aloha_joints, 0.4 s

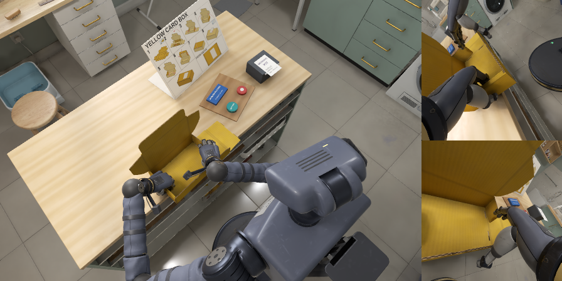R joints 19 -3 -53 112 -32 -114 62, 439 -8 922, 9 -6 -99, 89 -44 11, 96, tips 15 -19 119, 21 113 120, 4 113 122, -13 114 117, -29 112 97. L joints 30 45 -36 103 80 -80 -54, 451 193 891, 0 6 -100, -2 100 6, 4, tips 15 -37 123, 21 -57 124, 5 -57 123, -12 -56 120, -27 -56 109. Torso joints 749. Base. Camera 78 260 2025, 34 -28 -90, -66 -75 -1
[0.518, 0.783, -0.624, 1.798, 1.402, -1.402, -0.940, 0.05, 0.015, -0.037, 0.123, 0.021, -0.057, 0.124, 0.005, -0.057, 0.123, -0.012, -0.056, 0.120, -0.027, -0.056, 0.109, 0.337, -0.050, -0.919, 1.956, -0.552, -1.987, 1.086, 1.00, 0.015, -0.019, 0.119, 0.021, 0.113, 0.120, 0.004, 0.113, 0.122, -0.013, 0.114, 0.117, -0.029, 0.112, 0.097, 0.749, 0.000, 0.000, 0.000]

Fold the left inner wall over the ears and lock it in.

[0.502, 0.784, -0.618, 1.789, 1.412, -1.388, -0.958, 0.09, 0.015, -0.035, 0.123, 0.019, -0.061, 0.125, 0.005, -0.061, 0.123, -0.012, -0.061, 0.120, -0.027, -0.061, 0.109, 0.338, -0.051, -0.919, 1.957, -0.552, -1.988, 1.085, 1.00, 0.015, -0.020, 0.119, 0.021, 0.113, 0.120, 0.004, 0.113, 0.122, -0.012, 0.114, 0.117, -0.028, 0.112, 0.097, 0.748, 0.000, 0.000, 0.000]
